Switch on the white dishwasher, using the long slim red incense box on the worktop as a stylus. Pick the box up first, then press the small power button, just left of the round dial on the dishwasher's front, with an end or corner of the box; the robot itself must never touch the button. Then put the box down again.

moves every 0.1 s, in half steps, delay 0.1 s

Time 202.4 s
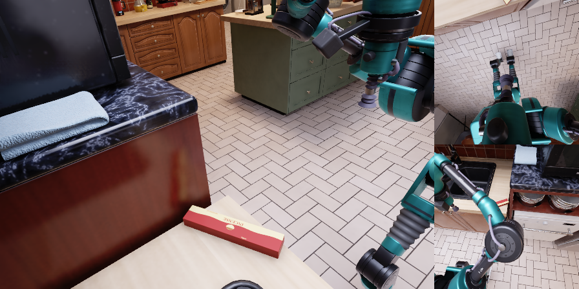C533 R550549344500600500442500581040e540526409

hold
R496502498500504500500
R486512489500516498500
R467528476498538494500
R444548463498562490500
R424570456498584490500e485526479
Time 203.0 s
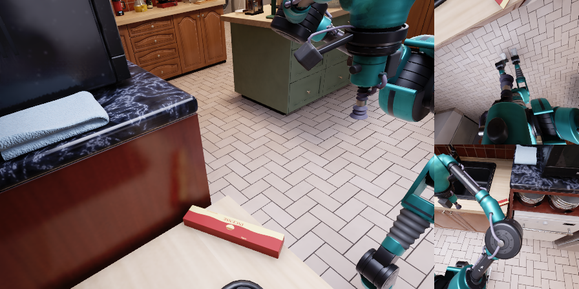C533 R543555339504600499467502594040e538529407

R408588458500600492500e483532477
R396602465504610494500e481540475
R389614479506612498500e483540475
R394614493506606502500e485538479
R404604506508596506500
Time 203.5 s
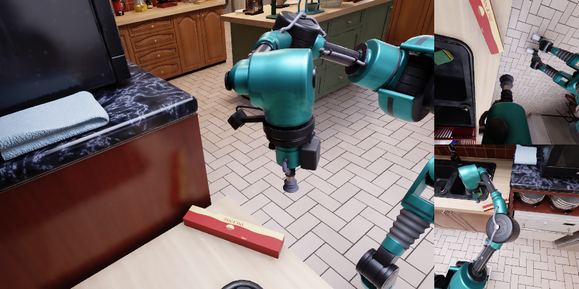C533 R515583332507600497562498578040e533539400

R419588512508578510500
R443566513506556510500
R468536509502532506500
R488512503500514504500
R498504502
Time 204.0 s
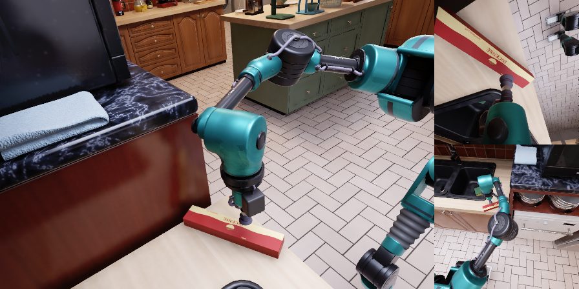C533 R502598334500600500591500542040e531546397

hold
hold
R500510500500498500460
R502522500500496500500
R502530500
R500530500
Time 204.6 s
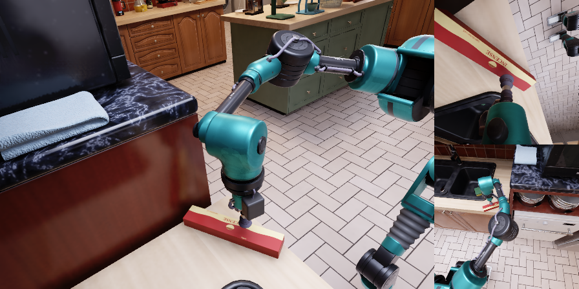C533 R502602334500600500590500544000e531547398

R500526500
R500518500
hold
R500504500
hold
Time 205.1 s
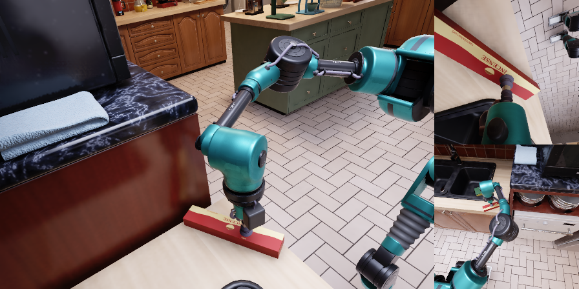C533 R502606334500600500590500544000e530549398

hold
R514492505500496500500e504484510
R529480513500492500500
R551472528500488500500
R568476543500482498500
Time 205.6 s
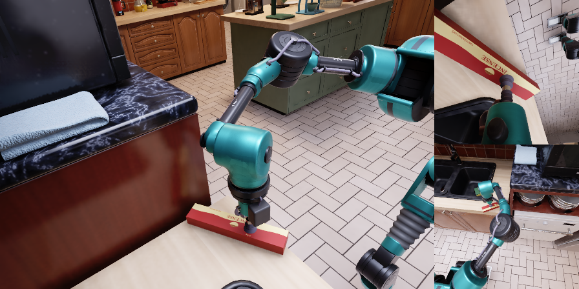C533 R507604337499600500588501547000e531545403

R571482559500478498500
R565488575502476498500e508504586
R544496588502474500500e512518595
R524504597500472500500
R503512600500472498500e523538599
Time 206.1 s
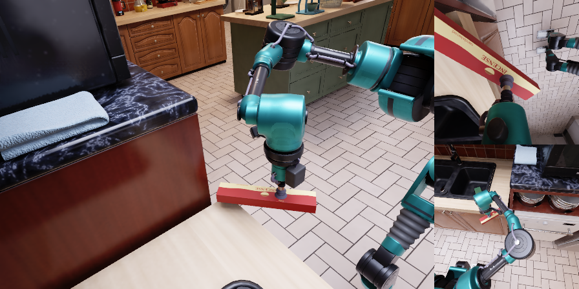C533 R523601356499600500575501566000e535547428

R487518602502474498500e528546591
R477524599502476500500
R472528595502476500500
R468534593502474500500
R464536590502476500500
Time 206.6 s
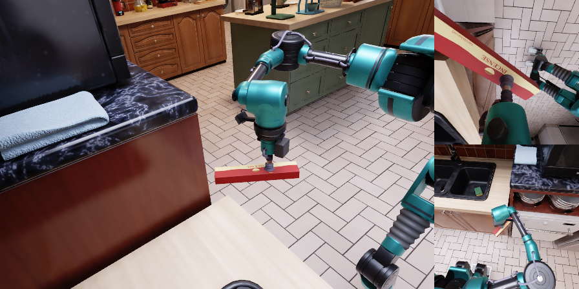C533 R518607383500600500557500582000e544559450

R462538588500476500500
R460540584500474500500
R458542584502474502500
R456542582502476502500
R456544582500476500500
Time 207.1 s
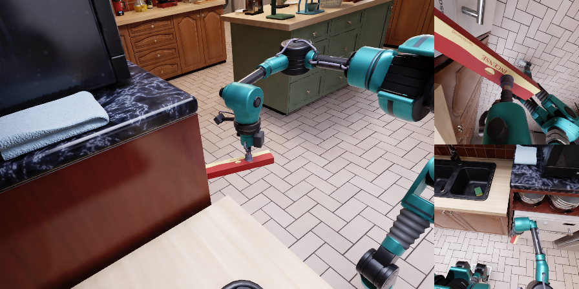C533 R506619410500600500533500594000e553566461

R456544580500474500500
R454544578500474500500
R450544576500476502500
R451542568500478502500
R453538558502480502500
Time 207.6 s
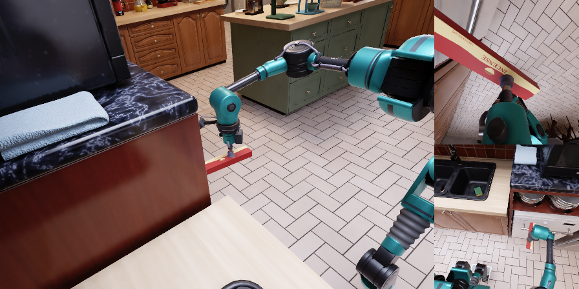C533 R494631430500600499513501599000e554568461

R460528538502486502500
R469518521500492500500
R484508509500496500500
hold
hold
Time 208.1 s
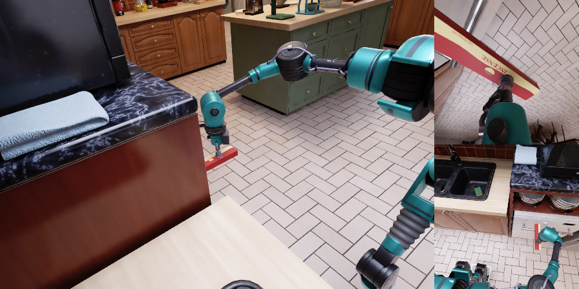C533 R486636438500600500503500600000e549568457

hold
hold
R498500498
R494500494
R492498492
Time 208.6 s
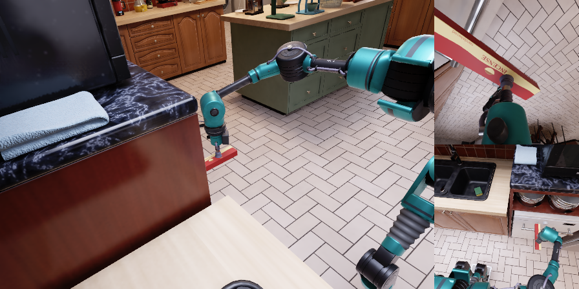C533 R486636437500600500503500600000e549568456

R492498494
R492498494
R490498494
R492500494
R494500496
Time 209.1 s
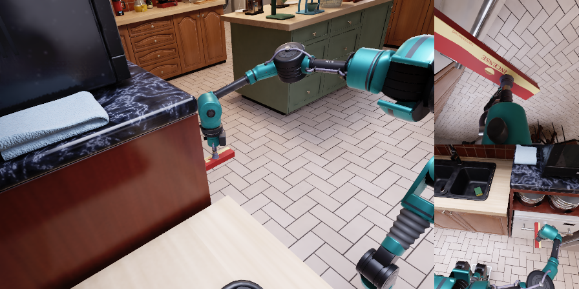C533 R483636435500600500503500600000e547568454

R494500496
R494500496
R494500496
R494498496
R494498496
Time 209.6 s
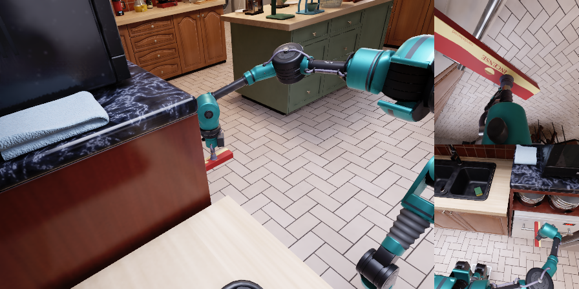C533 R482636434500600500503500600000e545568452

R500500500
hold
hold
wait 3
R524492495500506500500
R549482488500514500500
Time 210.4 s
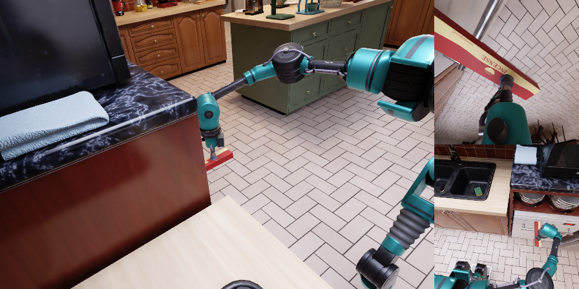C533 R484635434500600500505500600000e547567455

R562470465500522500500
R561462439500530500500
R558460425500534500500
R554458420500534498500
R552458416500534498500
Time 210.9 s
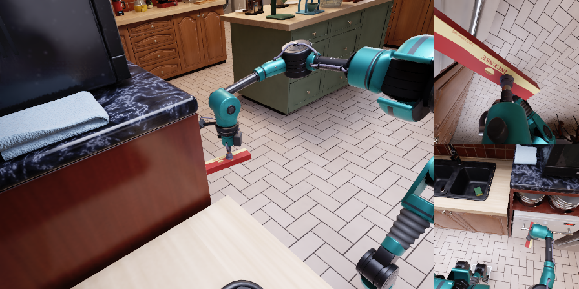C533 R499627420499600501529500596000e554567461

R550458414500534498500
R548458414500534500500
R546458414500534500500
R544460414500534500500e466478464
R542460412498534500500
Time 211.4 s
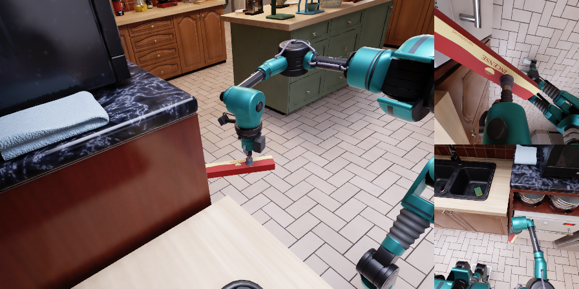C533 R513614393499600502561499579000e547563454

R538462410498532498500
R534464415500530498500
R525472433500524500500
R516480451498518500500
R509490474
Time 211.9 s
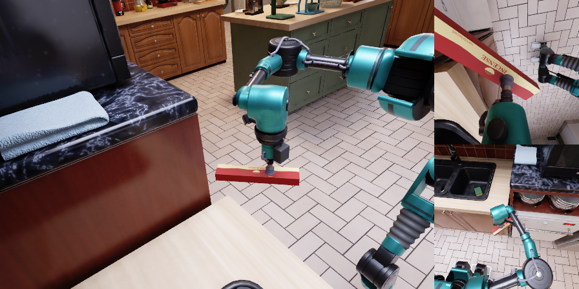C533 R521605373500600501579499562000e538558440

R502498492500502500500
R500500500
hold
R500498498
R503492480
R506486458500502500500e488472463
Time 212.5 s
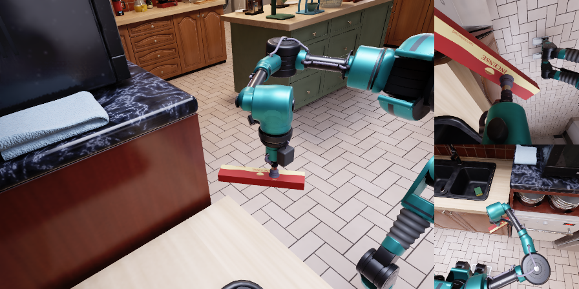C533 R522605371500600501579499561000e537558438

R505480434500506500500e479466437
R500476416498510502500e476474419
R486482405498514502500e478478413
R472486403498516500500
R458488408498514500500
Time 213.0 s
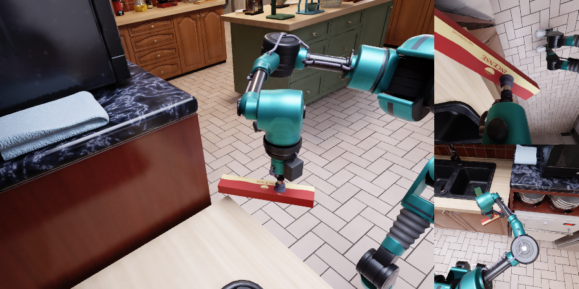C533 R520599350500600501584499553000e531550416

R446492415498512502500
R440496423498510502500
R441502435498510502500
R454516454
R467526472500504502500
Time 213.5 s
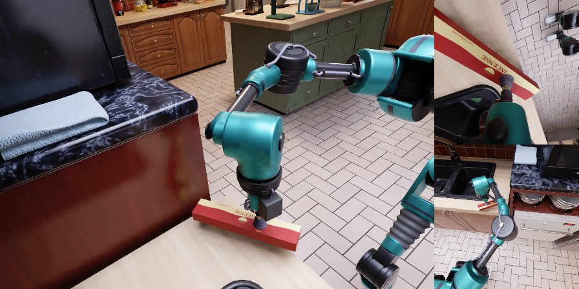C533 R506599329500600500590500544000e530553393

R483530487
R494530496
R498524500
R498518500
hold
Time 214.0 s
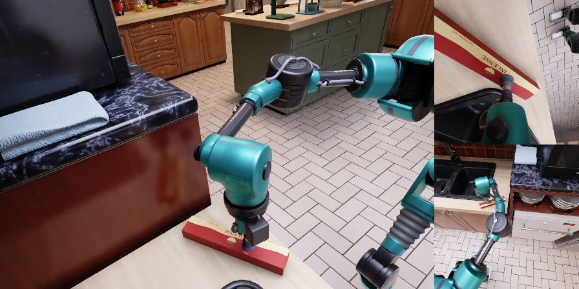C533 R502606326500600500590500543000e530556390

hold
R500504502500500500530
hold
hold
hold
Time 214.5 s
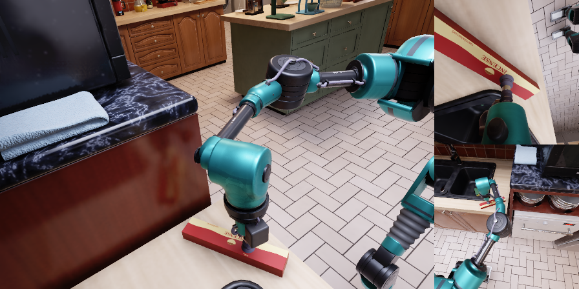C533 R502606326500600500590501543040e530556390

R500498500
R502484500
R506464498
R520442497
R536430494
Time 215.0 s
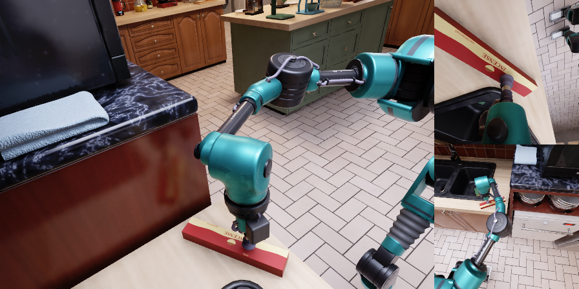C533 R503601326500600500590500543040e530553391

R550430492e508458504
R556440491e510460508
R548456492
R536472494
R520486497
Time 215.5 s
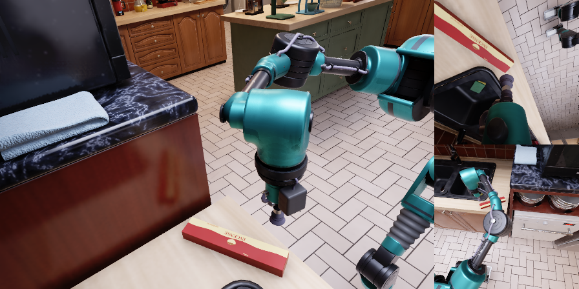C533 R516585324499600500590501543040e532544392

hold
hold
hold
hold
hold
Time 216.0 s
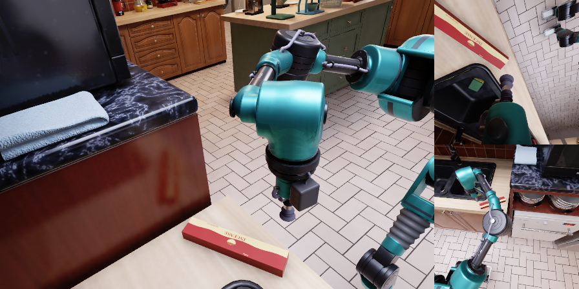C533 R518584323500600500590501543040e532544392

hold
hold
hold
hold
hold
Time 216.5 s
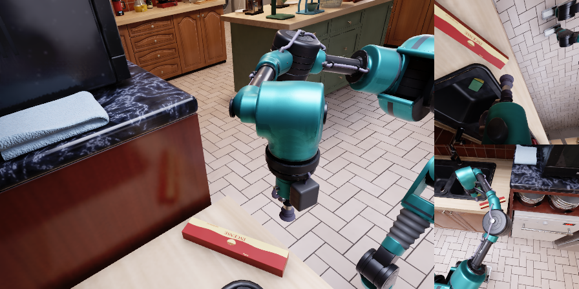C533 R518584323500600500590501543040e532544392

done
